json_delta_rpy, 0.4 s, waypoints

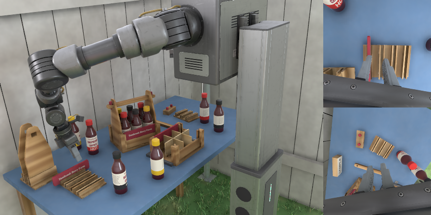R 501 -340 282, 0 0 -100, -84 -55 0, 18. L 471 404 101, -6 -24 -97, -98 21 0, 26. Base. Camera -541 1003 741, 62 -69 -37, -76 -65 -5

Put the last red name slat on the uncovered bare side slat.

{"right": {"position": {"x": 0.1, "y": -0.2, "z": -0.1}}, "left": {"position": {"x": 21.4, "y": 24.3, "z": -14.6}, "rotation": {"roll": -0.6, "pitch": 0.1, "yaw": 11.7}}}
